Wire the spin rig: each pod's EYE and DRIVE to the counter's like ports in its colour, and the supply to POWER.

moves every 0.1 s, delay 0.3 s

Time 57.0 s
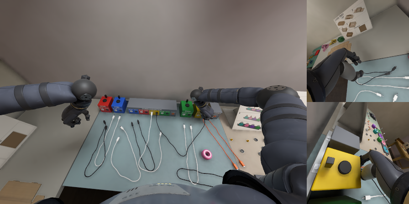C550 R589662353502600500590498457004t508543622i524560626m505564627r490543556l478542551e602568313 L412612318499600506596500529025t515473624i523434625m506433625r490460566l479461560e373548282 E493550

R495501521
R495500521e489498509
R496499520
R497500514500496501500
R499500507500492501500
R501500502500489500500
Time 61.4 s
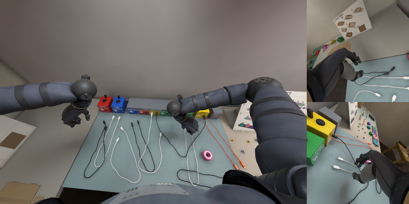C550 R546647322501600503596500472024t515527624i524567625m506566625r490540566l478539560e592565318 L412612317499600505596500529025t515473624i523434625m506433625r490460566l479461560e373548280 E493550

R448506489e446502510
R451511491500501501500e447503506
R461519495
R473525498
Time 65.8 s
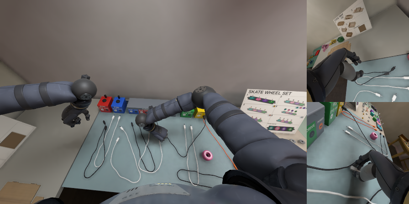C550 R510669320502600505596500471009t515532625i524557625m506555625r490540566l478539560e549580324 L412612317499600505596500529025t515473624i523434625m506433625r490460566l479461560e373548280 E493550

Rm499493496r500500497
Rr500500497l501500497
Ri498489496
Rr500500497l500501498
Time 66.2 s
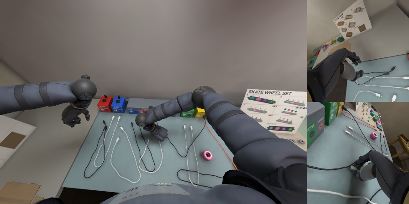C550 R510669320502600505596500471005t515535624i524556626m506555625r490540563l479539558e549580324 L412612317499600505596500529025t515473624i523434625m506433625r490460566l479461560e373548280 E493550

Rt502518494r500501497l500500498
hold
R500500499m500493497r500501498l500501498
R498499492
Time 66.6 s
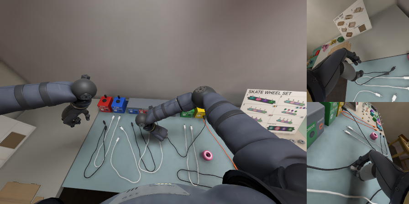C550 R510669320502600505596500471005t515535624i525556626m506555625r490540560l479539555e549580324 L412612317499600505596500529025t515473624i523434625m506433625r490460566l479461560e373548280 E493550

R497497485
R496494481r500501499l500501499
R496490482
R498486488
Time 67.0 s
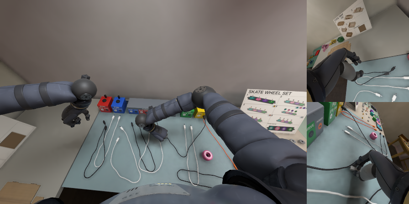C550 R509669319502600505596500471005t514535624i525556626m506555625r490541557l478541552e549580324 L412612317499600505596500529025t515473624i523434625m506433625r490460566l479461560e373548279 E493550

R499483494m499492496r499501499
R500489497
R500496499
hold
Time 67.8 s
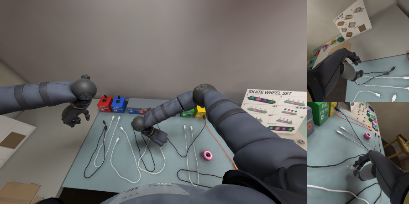C550 R508662311502600505596500471005t514535624i525556626m506555625r489542556l478542551e549578325 L412612317499600505596500529025t515473624i523434625m506433625r490460566l479461560e373548280 E493550

R523459504501499500500
R536467506e531461504
R546478508501500499500e537464500
R551487509501500499500e546477494
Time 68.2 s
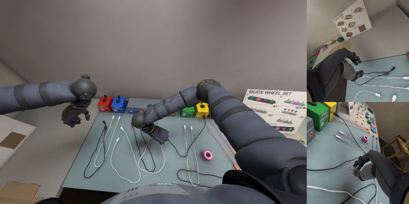C550 R510652311501600505596500471005t514535624i525556626m506555625r489542556l478542551e553572327 L412612317499600505596500529025t515473624i523434625m506433625r490460566l479461560e373548280 E493550

R554494509501500500500e551484489
R554499509502499500500
R553501509
R553502509501500499500e550498477
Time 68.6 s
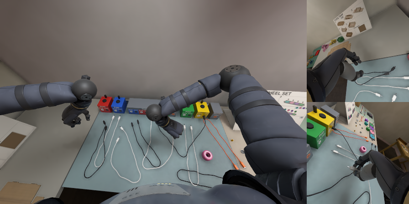C550 R525641314502600507596501472005t514535624i525556626m506555625r489542556l478542551e570558326 L412612317499600505596500529025t515473624i523434625m506433625r490460566l479461560e373548280 E493550

R553506509502500499500e548500473
R552513508502499499500e539500474
R548518509e533503476
R539524507e527513477
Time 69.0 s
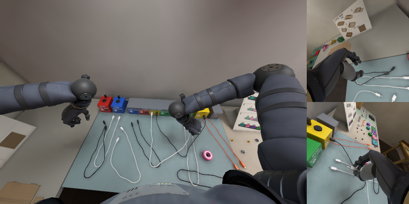C550 R552641319501600510596501473005t514535624i525556626m506555625r489542556l478542551e593554318 L412612317499600505596500529025t515473624i523434625m506433625r490460566l479461560e373548279 E493550

R529527505501500500500e519522481
R518523503e511518488
R510516502e505514493
R504509501501500499500e503510496
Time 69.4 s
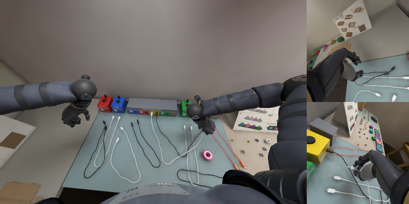C550 R573649323502599511597501474005t514535624i525556626m506555625r489542556l478542551e609556306 L412612317499600505596500529025t515473624i523434625m506433625r490460566l479461560e373548280 E493550

R501503500e502507497
hold
hold
R500500500
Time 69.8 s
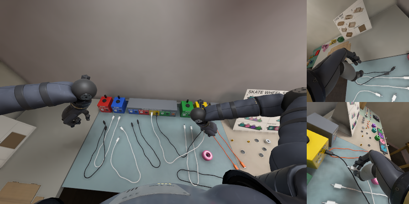C550 R579657324502599512597501474005t514535624i525556626m506555625r489542556l478542551e612563302 L412612317499600505596500529025t515473624i523434625m506433625r490460566l479461560e373548280 E493550

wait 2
R500502510498500500500
R501505520497500501500
R502506524496500501500
R502506525496500500500
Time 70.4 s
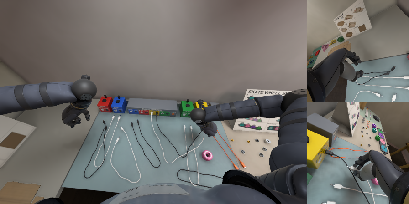C550 R579657324502599513597501474005t514535624i525556626m506555625r489542556l478542551e612564302 L412612317499600505596500529025t515473624i523434625m506433625r490460566l479461560e373548280 E493550

R502506528496500500500
R502506528496500500500
R502504523497500500500
R501502518
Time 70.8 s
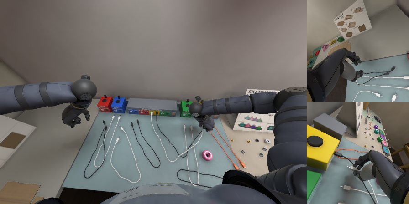C550 R579659333502600507597500474005t514535624i525556626m506555625r489542556l478542551e609565305 L412612317499600505596500529025t515473624i523434625m506433625r490460566l479461560e373548279 E493550

R501501512
R501500507
R501500505
R500500504
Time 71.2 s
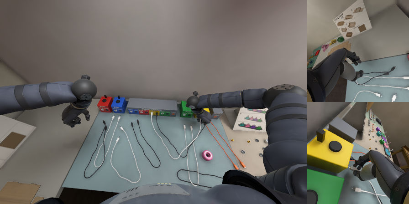C550 R580661344501600502596499474005t514535624i525556626m506555625r489542556l478542551e604566309 L412612317499600505596500529025t515473624i523434625m506433625r490460566l479461560e373548279 E493550

R500500503
R500500503
R500500505500501500500
R499500508500503500500
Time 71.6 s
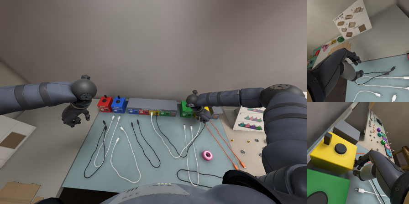C550 R580661346501600502596499474005t514535624i525556626m506555625r489542556l478542551e603566310 L412612317499600505596500529025t515473624i523434625m506433625r490460566l479461560e373548280 E493550

R499500511500505500500
R499500512500506500500
R498499514501506500500
R498500515501506500500
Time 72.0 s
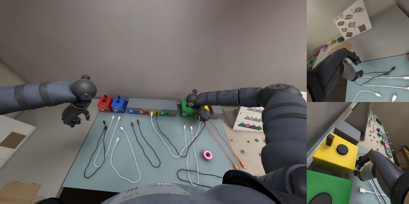C550 R580661348502600502596499472005t513535624i525556626m506555625r489542556l478542551e601567312 L412612317499600505596500529025t515473624i523434625m506433625r490460566l479461560e373548280 E493550

R497501516502506501500
R496501516502506501500
R496501516502501500500
R497501517502497500500
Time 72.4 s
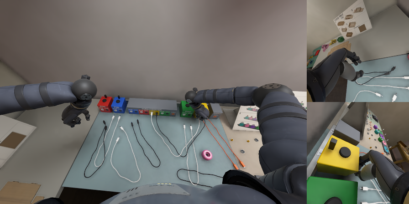C550 R580662351502600500593498463004t511537624i525556626m505557626r489542556l478542551e598568314 L412612317499600505596500529025t515473624i523434625m506433625r490460566l479461560e373548281 E493550

R496499518502501501500 L499502504
R496498519503505501500
hold
R496499518
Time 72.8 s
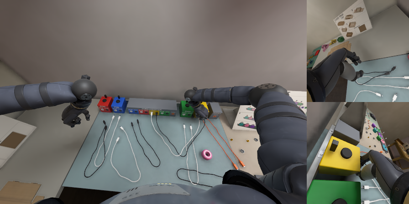C550 R580662353503600500591497460004t509540623i525557626m505560626r489542556l478542551e597569316 L412612318499600506596500529025t515473624i523434625m506433625r490460566l479461560e373548281 E493550

R497500518503498501500
hold
hold
L501502506
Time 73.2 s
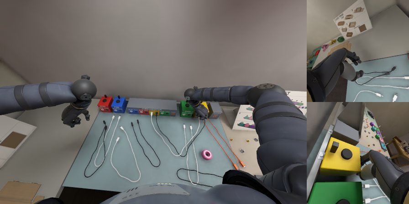C550 R580661353503600499589497455004t509541622i525558627m504563627r489542556l478542551e596570316 L412612318499600506596500529025t515473624i523434625m506433625r490460566l479461560e373548281 E493550

hold
R497500517 L500502505
R498500512503496501500
R499500506503491501500
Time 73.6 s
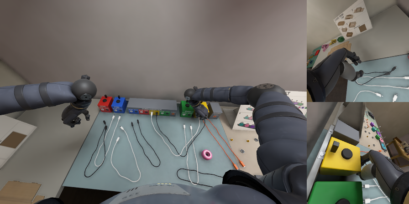C550 R580662354503600499590497456004t509542622i525558627m504563627r489542556l478542551e596570316 L412612318499600506596500529025t515473624i523434625m506433625r490460566l479461560e373548281 E493550

R501500501503487501500
R502500498502486501500
R501500497501490501500
R501500497
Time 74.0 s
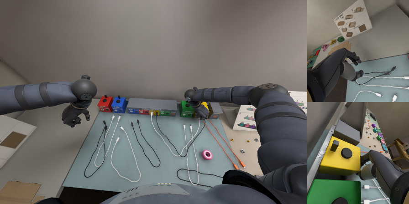C550 R580661353503600500591498459004t509541622i525558627m504562627r489542556l478542551e598569315 L412612318499600506596500529025t515473624i523434625m506433625r490460566l479461560e373548281 E493550

R501500498 L501500501
R501500498t503510497i497490497m500492497r500501500
Rt503512496i497489496m500491496
Rt503514495i496488496m500490496
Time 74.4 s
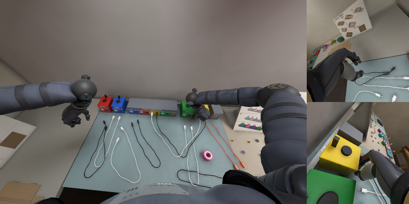C550 R581661350501600502596500474005t513538624i526558627m505558626r489542556l478542551e601567311 L412612317499600505596500529025t515473624i523434625m506433625r490460566l479461560e373548280 E493550

Rt503515495 L500499499
R500500500t503510497i497493497m500495497r500499502l501499501
R500499502t502499499i499503498m500504498r501496504l501498503 L499500499
R500499502t502491500i500510499m501510499r500498508l501498505
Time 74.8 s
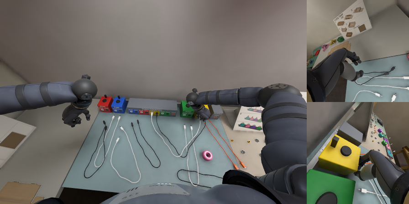C550 R581661350501600502597500474005t513537624i525557626m506557626r490543556l478542551e602567311 L412612317499600505596500529025t515473624i523434625m506433625r490460566l479461560e373548280 E493550

R500498501t502490500i500510499m501510499r500499507
R500490497t501491501m501508501e502492500
R500482491t500496500i500502500m500503500r500500502l500500502
R498476481t500499500r500500502
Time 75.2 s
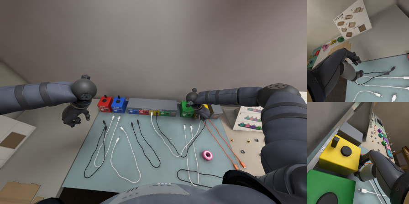C550 R581661350501600502597499474011t514534624i524560625m506560625r490540560l479540554e601567311 L412612317499600505596500529025t515473624i523434625m506433625r490460566l479461560e373548280 E493550

R497474471t500501500m500499500l500500502
R498479469l500500502
R498485471
R498491478
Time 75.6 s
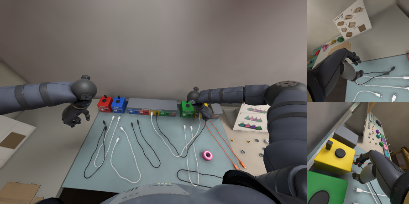C550 R580654346501600502597499474026t515526624i524567625m507568625r490540565l478539558e605562309 L412612317499600505596500529025t515473624i523434625m506433625r490460566l479461560e373548279 E493550

R499494486 L500500500
R500497493
R500499497
hold
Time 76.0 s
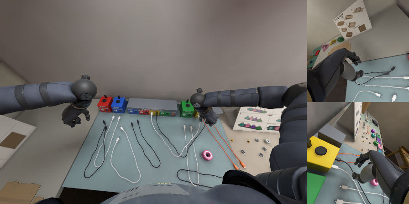C550 R579647334501600502597500474025t515527624i524567625m507567625r490540566l478539559e611559304 L412612317499600505596500529025t515473624i523434625m506433625r490460566l479461560e373548280 E493550

hold
hold
R486502497500499500500
R470505494501499500500
R456509493502498500500
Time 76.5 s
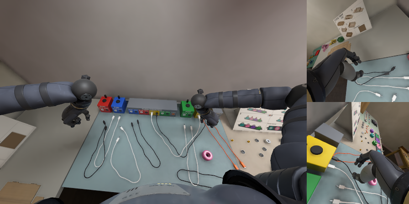C550 R579646332501600502597499474025t515527624i524567625m507567625r490540566l478539559e612559303 L412612317499600505596500529025t515473624i523434625m506433625r490460566l479461560e373548280 E493550

R449513492502496500500e463513528
R454520494501496500500e463515525
R466525497501498500500
R482523501
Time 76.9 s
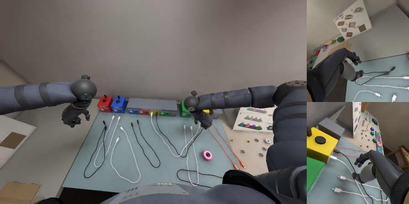C550 R567648330501600504597500476025t515527624i524567625m507567625r490540566l478539559e605562309 L412612317499600505596500529025t515473624i523434625m506433625r490460566l479461560e373548280 E493550

R495518503
R500510502
R501504500
R500501500
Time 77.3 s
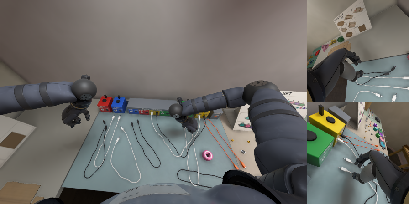C550 R553657328502600505598499479025t515527624i524567625m507567625r490540566l478539559e591569317 L412612317499600505596500529025t515473624i523434625m506433625r490460566l479461560e374548279 E493550

hold
hold
hold
R501504507500499500500
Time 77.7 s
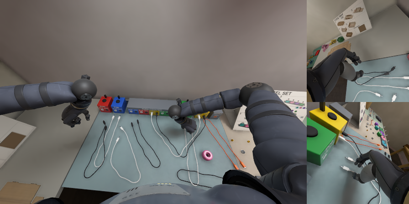C550 R552661329501600505598500479025t515527624i524567625m507567625r490540566l478539559e590571318 L412612317499600505596500529025t515473624i523434625m506433625r490460566l479461560e373548280 E493550

R502508514
R501512513
R500513508
R500513503
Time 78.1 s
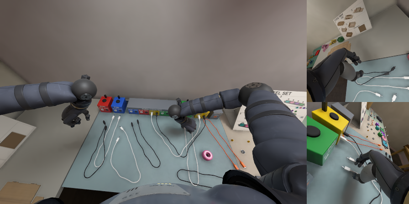C550 R552661330501600505598500480025t515527624i524567625m507567625r490540566l478539559e590571318 L412612317499600505596500529025t515473624i523434625m506433625r490460566l479461560e373548280 E493550

R501512501
R501508500
R500505500
hold
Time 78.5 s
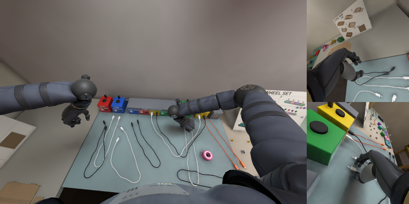C550 R553668334501600505598500480025t515527624i524567625m507567625r490540566l478539559e587574318 L412612317499600505596500529025t515473624i523434625m506433625r490460566l479461560e373548279 E493550

hold
Rt500504500i500496500m500496500
hold
R500500499t500504500i500495500m500496500
Rt500504500i500495500m500496500
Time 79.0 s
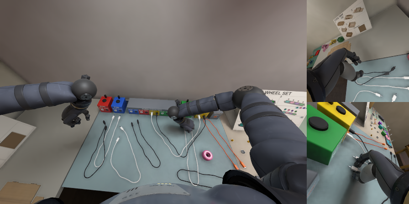C550 R553669334501600505598500480025t515527624i524567625m507567625r490540566l478539559e587575318 L412612317499600505596500529025t515473624i523434625m506433625r490460566l479461560e373548280 E493550

R500500500t500504500i500495500m500496500
Rt500504500i500495500m500496500
Rt500504500i500495500m500496500
Rt500499500i499500500m500496500
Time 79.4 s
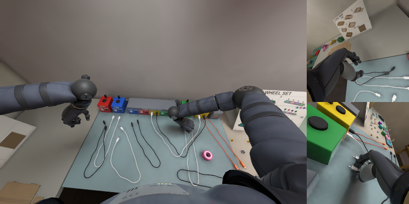C550 R553669334501600505598500480015t515531624i524561625m507562625r490540566l478539559e587575318 L412612317499600505596500529025t515473624i523434625m506433625r490460566l479461560e373548280 E493550

Rt500499500m500495501
Rt500505499i499496499m499499500r500500499
Rt501514496i499493498m499498498r500500497l501500498
Rt502520493i499490497m499495496
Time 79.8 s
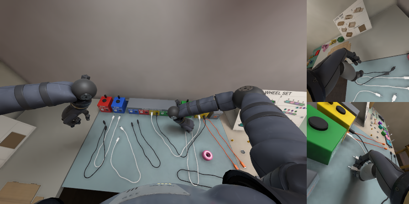C550 R553669334501600505598500480009t515534625i524557626m507558625r490540566l478539559e587575318 L412612317499600505596500529025t515473624i523434625m506433625r490460566l479461560e373548280 E493550

Rm500494496r500500497l501501497
Ri498490497m500493497r500500497
Rt502517494r500500497l501500498
Rr500500497l500500498
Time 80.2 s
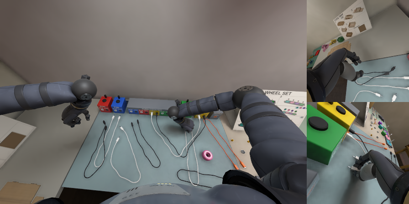C550 R553669334501600505598500480007t515535624i524557626m506557625r490540565l479539558e587575318 L412612317499600505596500529025t515473624i523434625m506433625r490460566l479461560e373548280 E493550

Ri498490496r500500497l500500498
hold
R500500499r500501497l500501498
R499499492
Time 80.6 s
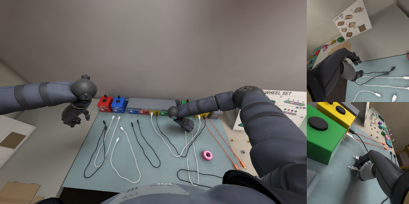C550 R553669334501600505598500480005t515536624i524557626m506557625r490540561l479540556e587575318 L412612317499600505596500529025t515473624i523434625m506433625r490460566l479461560e373548280 E493550

R499497484
R498493481r500501499l500501498
R498490482
R499486487
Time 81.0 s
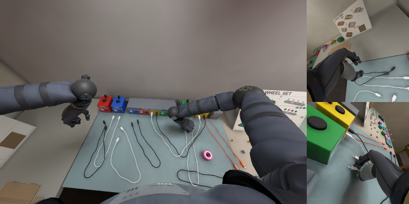C550 R553669333501600505598500480005t515536624i524557626m507557625r490541558l478541553e587575318 L412612317499600505596500529025t515473624i523434625m506433625r490460566l479461560e373548279 E493550

R500484493r499501499
R500489498
R500496500
hold
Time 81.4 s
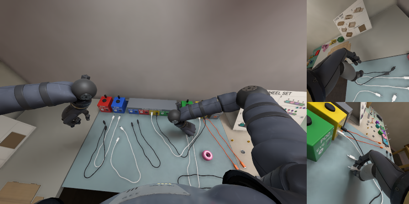C550 R552665326501600505598500480005t515536624i524557626m507557625r490542557l478542551e590574317 L412612317499600505596500529025t515473624i523434625m506433625r490460566l479461560e373548280 E493550

hold
R499487500
R497474500501500500500
R485466501502501500500
